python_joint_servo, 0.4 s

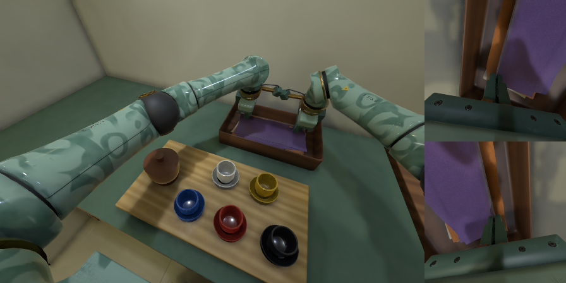R joints 96 7 -83 46 -137 90 103, 720 -91 42, 29 0 -96, 96 1 29, 3. L joints 91 5 -67 46 85 -98 -24, 723 94 47, 30 -1 -96, -96 1 -30, 2. Torso joints 214. Base. Head 22 47. Camera 196 30 446, 63 25 -73, 37 -93 0
right.servo_j([1.679, 0.120, -1.453, 0.806, -2.391, 1.573, 1.803])
right.gripper.move(0.003)
left.servo_j([1.584, 0.095, -1.176, 0.797, 1.492, -1.705, -0.417])
left.gripper.move(0.002)
torso.move(0.214)
base.move(0.000, 0.000, 0.000)
head.move(0.383, 0.822)

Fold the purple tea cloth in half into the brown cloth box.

right.servo_j([1.679, 0.117, -1.452, 0.797, -2.389, 1.573, 1.798])
right.gripper.move(0.040)
left.servo_j([1.583, 0.097, -1.177, 0.802, 1.493, -1.709, -0.404])
left.gripper.move(0.039)
